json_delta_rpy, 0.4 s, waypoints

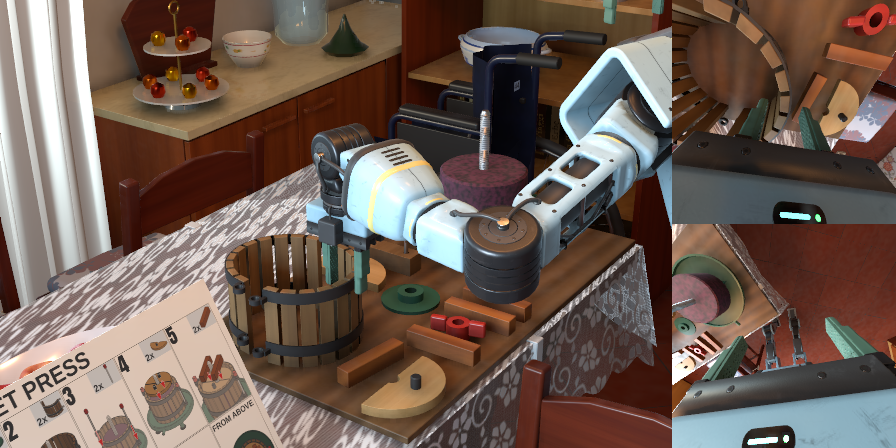R 419 -100 418, 0 0 -100, 0 -100 0, 110. L 280 613 142, 0 0 -100, -94 -35 0, 44. Base. Camera -948 1366 906, 78 -47 -42, -53 -85 -3

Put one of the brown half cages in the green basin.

{"right": {"position": {"x": 0.2, "y": -0.1, "z": 0.1}}, "left": {"position": {"x": 0.0, "y": 0.0, "z": -13.0}}, "base": {"forward": 0.0, "left": -0.1, "turn_left": 0.0}}
